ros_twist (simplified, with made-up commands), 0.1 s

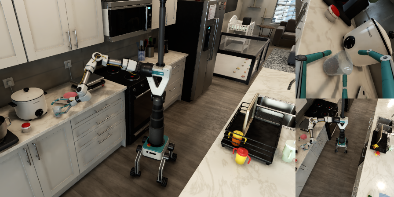R 595 -734 66, 42 -80 -43, -67 -59 45, 96, tips 0 -54 200, 47 27 200, -47 27 200. Base. Camera 1764 555 1051, -82 -31 -48, -37 93 3

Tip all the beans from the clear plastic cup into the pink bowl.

twist: {linear: {x: 0.000, y: 0.000, z: 0.000}, angular: {x: 0.00, y: 0.00, z: 0.00}}
gripper: {position: 0.078}
thumb: {thumb_x: 0.000, thumb_y: 0.060, thumb_z: 0.000}
index: {index_x: -0.040, index_y: -0.030, index_z: 0.000}
middle: {middle_x: 0.040, middle_y: -0.030, middle_z: 0.000}
cmd_vel: {linear: {x: 0.000, y: 0.000}, angular: {z: 0.00}}
